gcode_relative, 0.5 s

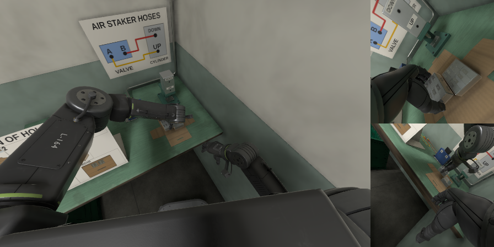R 333 -155 52, 0 0 -100, 79 62 0, 77, tips 13 -5 105, 18 84 106, 3 84 106, -10 84 102, -23 82 89. L 549 35 47, -7 19 -98, -94 -34 0, 56, tips 13 -6 105, 18 -75 105, 2 -75 105, -10 -75 102, -23 -71 92. Base. Camera 125 -11 640, 57 -7 -82, -12 -99 0

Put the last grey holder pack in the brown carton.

T1 G91 G1 X0.0 Y0.0 Z0.0 A0.0 B0.0 C0.0 S76.6
T2 G91 G1 X0.0 Y-0.1 Z-1.8 A0.2 B-0.2 C0.1 S41.8
